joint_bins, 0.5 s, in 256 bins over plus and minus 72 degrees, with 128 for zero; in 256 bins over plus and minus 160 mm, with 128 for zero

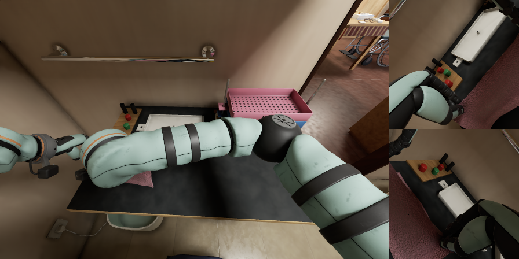R joints 103 7 -70 96 91 -126 141, 437 170 96, 0 0 -100, 99 12 0, 0, tips 14 28 105, 19 41 105, 4 39 102. L joints 48 119 -46 138 77 -40 65, 439 342 94, 0 0 -100, -99 16 0, 1, tips 11 -35 103, 14 -49 105, 3 -49 103. Torso joints 130. Base. Head 3 32. Camera 231 8 471, 66 4 -75, 5 -100 -1

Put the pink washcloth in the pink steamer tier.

137 137 134 133 143 124 128 0 128 128 128 128 128 128 128 128 128 134 128 144 127 156 111 123 1 128 128 128 128 128 128 128 128 128 128 128 128 128 128 128
